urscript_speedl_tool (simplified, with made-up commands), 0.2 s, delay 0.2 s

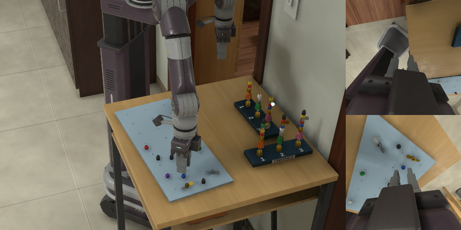R 39 1081 1185, 0 100 -1, -35 -1 -94, 23. L 187 1030 1750, -1 100 1, 2 1 -100, 26. Camera 1937, 0 60 80, 100 -1 0

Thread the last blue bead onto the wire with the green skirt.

right: speedl(in_tool([0.000, 0.000, 0.071, 0.00, 0.00, 0.00]), a=5)
right: rq_move(191)
left: speedl(in_tool([0.000, 0.000, 0.000, 0.00, 0.00, 0.00]), a=5)
left: rq_move(183)
